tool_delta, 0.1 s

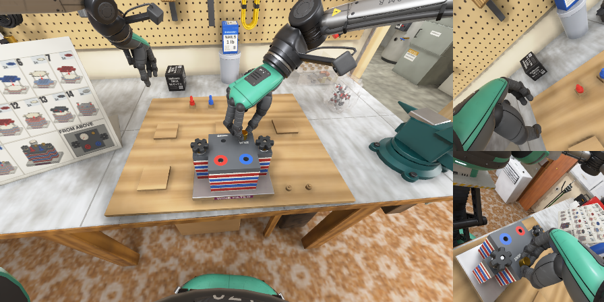R 38 262 289, -10 99 -3, -88 -10 -47, 7, tips 14 36 123, 25 60 126, 6 56 124, -10 42 56, -22 42 51. L -238 244 523, -1 100 0, 7 0 -100, 46, tips 15 -17 124, 24 -77 125, 6 -77 125, -10 -40 66, -21 -39 59. Base. Head 3 44. Camera 393, 0 75 67, 100 1 0

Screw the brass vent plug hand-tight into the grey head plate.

R499498504500495556493t506521491i496483493m500493497r500500500l500500500 L499499501500500500499t500500500i500499500m500500500l500500500 B500500500 E500499
